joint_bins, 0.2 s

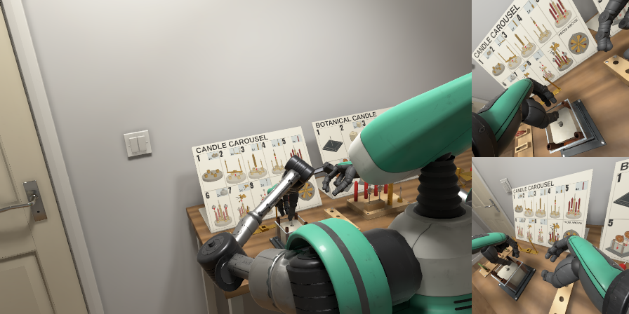R joints 51 40 -26 90 85 -63 28, 597 -131 993, -14 76 -64, 98 18 1, 24, tips 15 27 124, 24 66 126, 7 67 125, -10 40 66, -22 39 60. L joints 75 23 -62 96 34 -92 60, 585 31 955, 3 1 -100, -100 -4 -3, 16, tips 15 -31 125, 24 -62 126, 6 -62 125, -9 -41 65, -22 -40 59. Torso joints 227. Base. Camera -393 475 1561, 89 -27 -35, -32 -94 -9

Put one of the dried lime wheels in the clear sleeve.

128 128 128 128 128 128 128 65 128 128 128 128 128 128 128 128 128 128 128 128 128 128 128 132 131 134 133 133 121 125 43 128 128 128 128 128 128 128 128 128 128 129 130 128 128 128 128 128 128 128
